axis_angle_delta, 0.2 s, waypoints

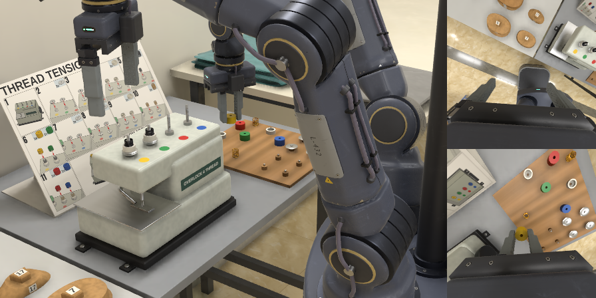R 444 -414 124, 1 0 -100, -76 -65 0, 26. L 424 222 430, 0 0 -100, 0 -100 0, 110. Base. Camera -12 1118 808, 27 -86 -43, -96 -28 -3

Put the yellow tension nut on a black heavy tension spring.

right position: 1.0 4.0 4.0; rotation: 0.01 0.00 1.00 8.5; gripper: 1.8
left rotation: -0.58 -0.82 -0.02 0.1
base: 0.0 0.0 0.0
